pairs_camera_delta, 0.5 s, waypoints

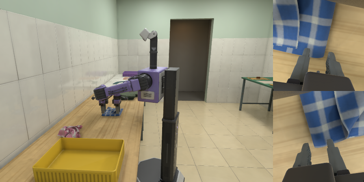R -170 187 1609, 1 96 29, 10 -29 95, 34. L -304 187 1622, 1 96 29, -11 29 -95, 34. Base. Camera 616, -1 -97 -24

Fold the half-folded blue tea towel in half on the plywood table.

R: position x=-1 y=+34 z=+5 rotation rx=+1.9 ry=-1.6 rz=-0.2 | L: position x=-3 y=+32 z=+2 rotation rx=+1.9 ry=-1.6 rz=-0.7 | base forward=+0 left=+0 turn_left=+0.0
